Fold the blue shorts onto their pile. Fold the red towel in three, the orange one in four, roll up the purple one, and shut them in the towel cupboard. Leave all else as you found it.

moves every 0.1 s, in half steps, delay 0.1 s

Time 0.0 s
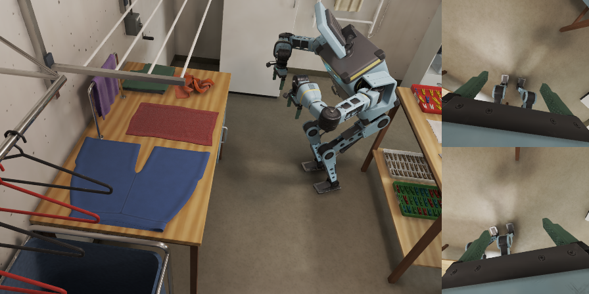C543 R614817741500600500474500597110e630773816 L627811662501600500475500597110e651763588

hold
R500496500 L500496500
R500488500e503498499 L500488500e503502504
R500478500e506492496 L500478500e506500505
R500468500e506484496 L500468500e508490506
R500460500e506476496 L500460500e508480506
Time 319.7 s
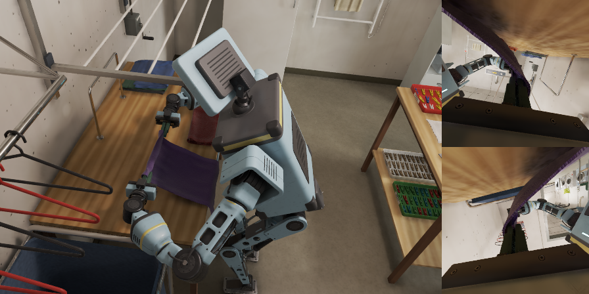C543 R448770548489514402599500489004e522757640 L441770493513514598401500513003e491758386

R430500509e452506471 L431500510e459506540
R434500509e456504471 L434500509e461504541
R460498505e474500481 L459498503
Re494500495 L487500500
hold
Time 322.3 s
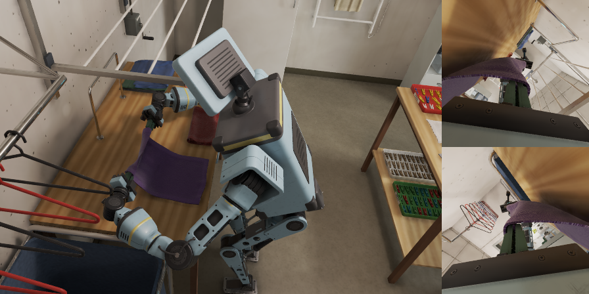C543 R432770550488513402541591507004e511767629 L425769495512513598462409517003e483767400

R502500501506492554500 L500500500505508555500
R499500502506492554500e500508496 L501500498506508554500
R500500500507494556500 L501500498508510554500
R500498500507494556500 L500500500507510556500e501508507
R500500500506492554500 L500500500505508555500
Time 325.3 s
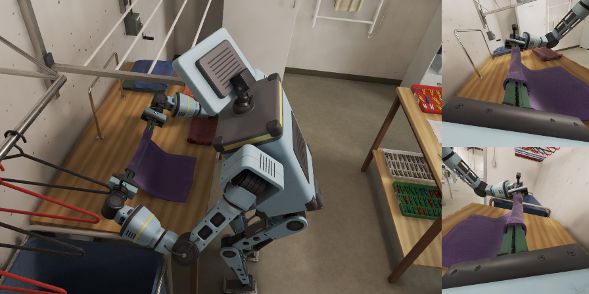C543 R432770550488513402409458506004e512781616 L424767495512514598589543484003e487781413

hold
hold
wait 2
Le498488486
Le494472466
R500500500 Le489460457
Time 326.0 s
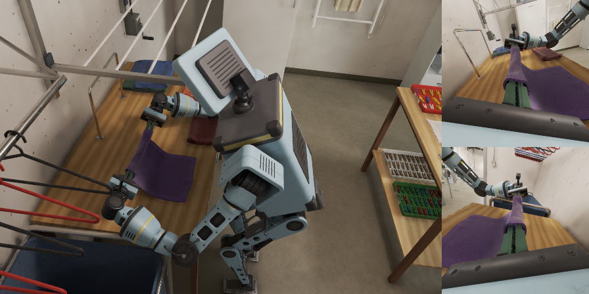C543 R432770550488513402409458506004e512781615 L424768495512513598589543484003e487780411

Le489458457
Le489458462
Le488456465
Le489456468
Le489456473
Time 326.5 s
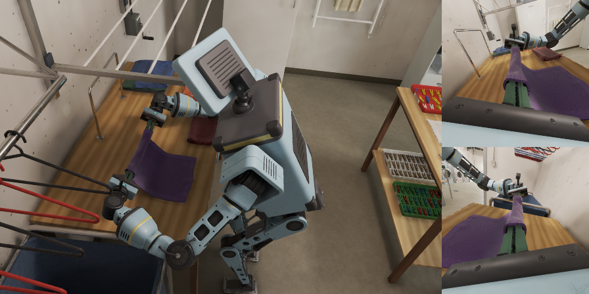C543 R432770550488513402409458506004e512781615 L424768495512513598589542483003e484769401

Le488454474
Le488456479
Le489458481
Le488458483
Le489458486
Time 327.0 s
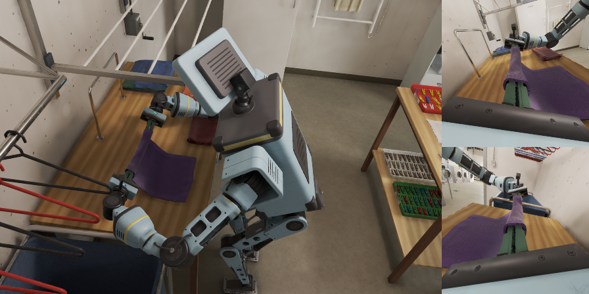C543 R432770550488513402409458506004e512781615 L425768495512513598589542483003e480758395

Le487458490
L497498496e489458490
Le490462493
hold
hold
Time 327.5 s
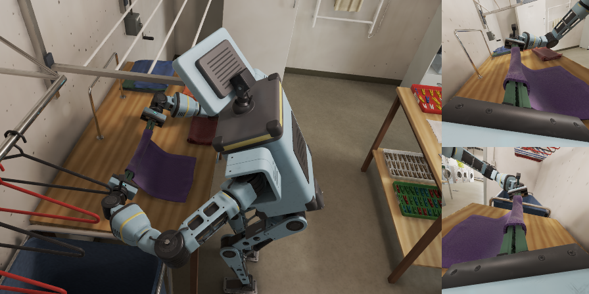C543 R432770550488513402409458506004e512781615 L424768495512514598589542483003e477747393

hold
hold
Re500494509
Re499480526
Re499466539
Re497458543
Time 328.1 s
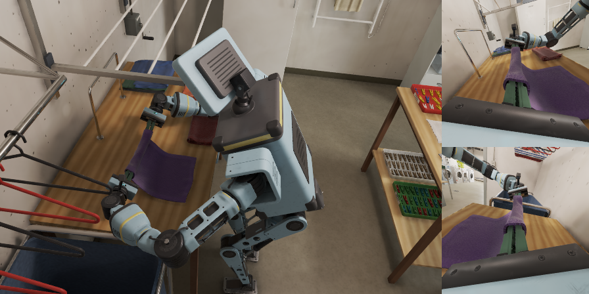C543 R432770549488513402409458506004e512779618 L424768495512514598589542483003e477747393

R499498502e496456540
Re496456538
Re495456535
Re494456531
Re493456528 L501500498
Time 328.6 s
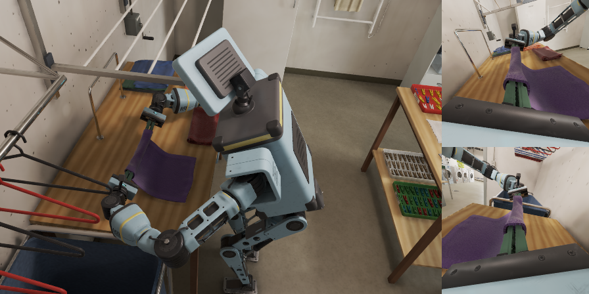C543 R432770549488513402409458506004e511768628 L424768495512514598589542484003e477747393

Re493456525
Re492458521
R499500502e491456518
Re491458515
Re491458515
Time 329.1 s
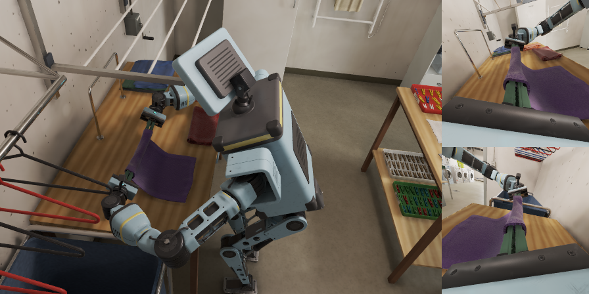C543 R432770549488513402409458505004e509757634 L424768495512514598589542484003e477747393

Re490458513
Re489458510
R499498502498500499500e493468506
hold
hold
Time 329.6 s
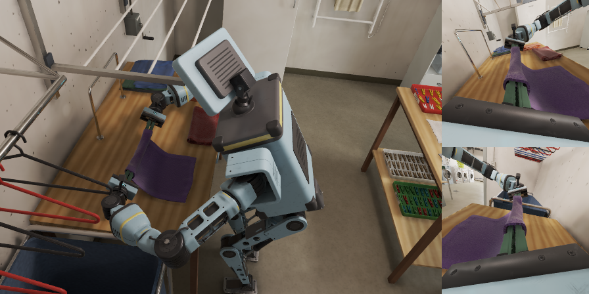C543 R432770549488513402409458506004e507747636 L424768495512514598589542484003e477747393

hold
hold
R497500501502500501500 L495500497501500503500
R473498505504500506500e484510486 L472500502499502506500
R447496508506498512500e470522470 L449502505499502513500e476520537
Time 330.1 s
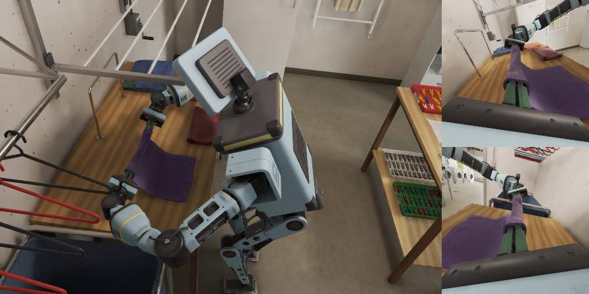C543 R431770550488513402410458505004e507746636 L423768495512513598589543483003e477747393

R436498510507498514500e461526460 L437504508497502516500e474530550
R434498509506498516500e458522454 L435506507498502514500e474530556
R436494510506498516500e458518449 L436502505498502514500e471522562
R440498509506498516500e459516447 L442504506499502517500e473518562
R456500508508496521500e469512459 L458504505498504523500e481512551
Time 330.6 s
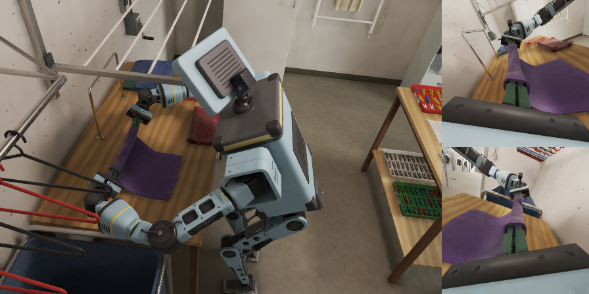C543 R414769552489517402416445500004e496752625 L407768497513516598581555480003e470753407

R475504506508494530500 L475506501497506530500
R485504504509494533500 L485504499499506535500
R488504503509494533500 L487502500498506537500
R488504503508494535500 L485504499499506535500
R486504502508494535500 L485504499499508535500
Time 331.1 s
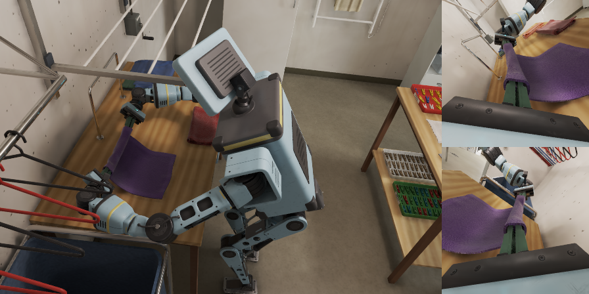C543 R408770553489521403434425491004e490754617 L401770498512521597561575476003e466755416

R485504504509494533500 L485504499499508535500
R487502505509494533500 L487502499498506532500
R492502503506496520500 L492502498499504522500
hold
hold
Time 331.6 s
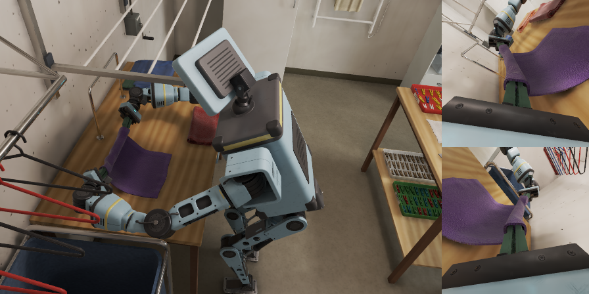C543 R405771553489525404455412483004e488753614 L398771499512524596539588473003e464754420

hold
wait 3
R492512503504502506500 L492514498497498505500
R485528504510504511500 L485530499492496512500
R480534504512504512500e495498496 L480536500491494514500e498498504
R480534504511504514500e494496493 L480536500491494514500
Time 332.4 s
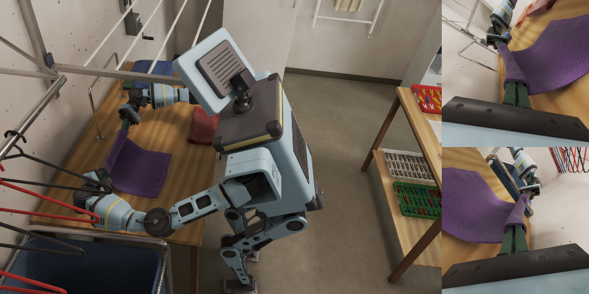C543 R403775553486528405460411479004e487754613 L395775499509528596534589471003e464754422

R480534506511504514500 L480536500491494515500
R482532505510504511500 L482534500491496515500
R489520504507504508500 L488522497
R496508505 L495508496496498503500
L499500497
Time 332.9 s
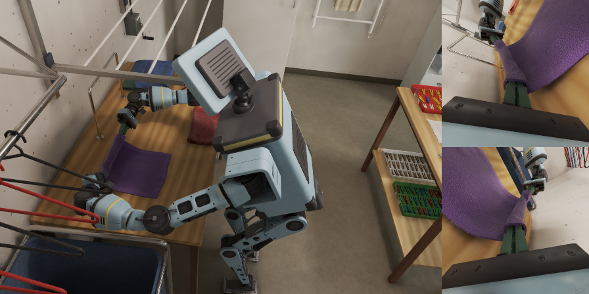C543 R399782554481534408468409473004e486754610 L391782499503534594525591467003e463755424

hold
hold
R494514504505500503500 L493516497496500505500
R487528505508500506500 L487530499493500510500
R482534505511502510500 L485536499492500512500
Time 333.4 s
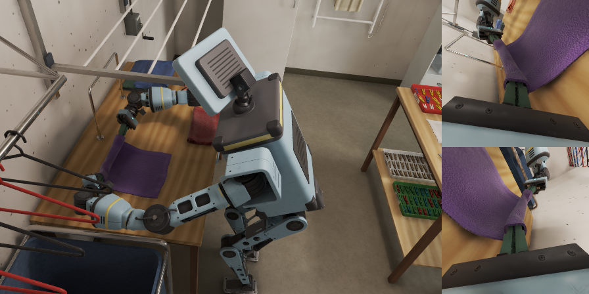C543 R398784554480536409470409471004e485754609 L391784500502536593523591465003e463755425

R482534505511502510500 L483536499492498512500
R483536503511500510500 L483534499490498511500
R485532504509500509500 L486532498490500511500
R489520504506502505500 L490520498
L496508498
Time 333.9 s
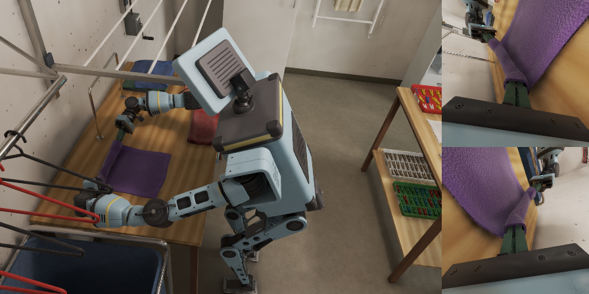C543 R394793554477542412477410463004e482754602 L387793500499542591513590459003e462755432

hold
L499500497
hold
R500500504502500501504 L499500497500498500510
R501500503 L499498497500498500505
R504500502500500500506 L502498496500500500509
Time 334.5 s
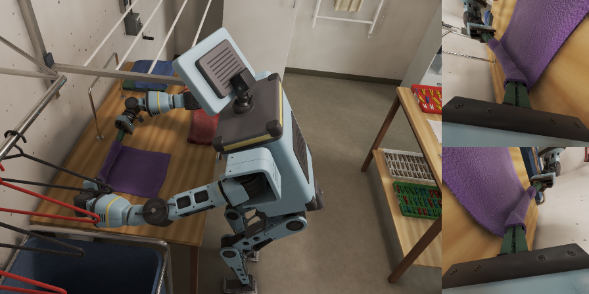C543 R394794554477542412477410462006e482754602 L387794500498542591513590459003e461755433

hold
R503498504 L503500499
R506494512 L503498488
R509494522 L503494475
R510492527 L503492470
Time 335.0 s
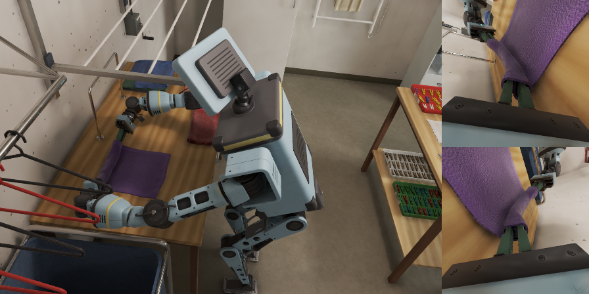C543 R395793556477542412477410462011e483755604 L387793499498542591513590459012e462756431

R509492528 L503492470
R509492528 L503492470
R509492528 L503490470
R510482525 L506482474
R513472524 L507472477
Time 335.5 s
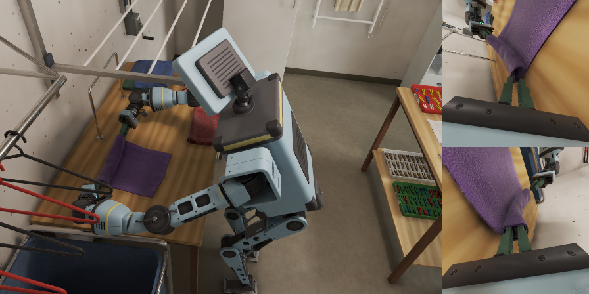C543 R397791563477542412477410462011e486755609 L388791491498542591513590458012e463755424

R513468524 L507468477
R512472521 L507470477
R507482512 L504482486
L500494496
hold
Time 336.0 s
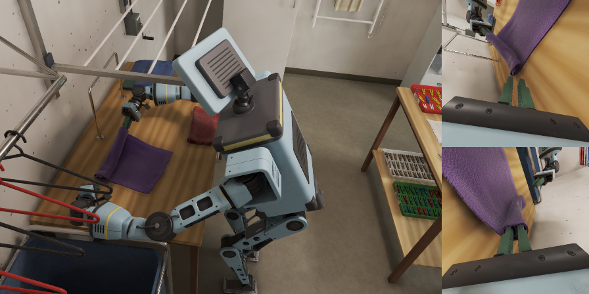C543 R400784569477542413477410462011e489753616 L389784485498542591513590458012e465754417

L500500500
hold
hold
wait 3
R498498499
hold
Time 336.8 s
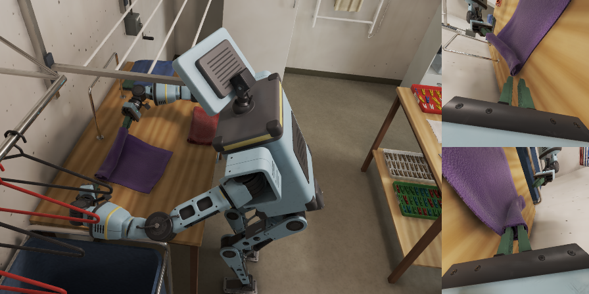C543 R400784569477542412477410463011e489753616 L389784485498542591513590459012e465754417

hold
hold
hold
R499514497507500499500
R497526492514498498500
R496532489518498495500
